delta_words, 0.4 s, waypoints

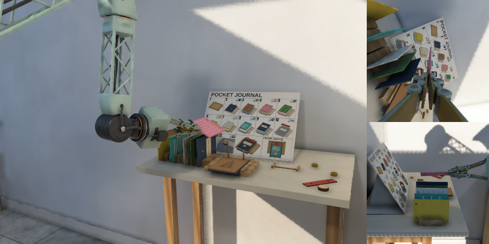R 26 252 1152, 72 18 67, 41 -89 -20, 3. Base. Camera 423, -1 19 98, 100 4 0

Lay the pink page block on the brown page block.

R right 65 down 57 near 54 tipnear 13 tipright 23 close 3 B500500500
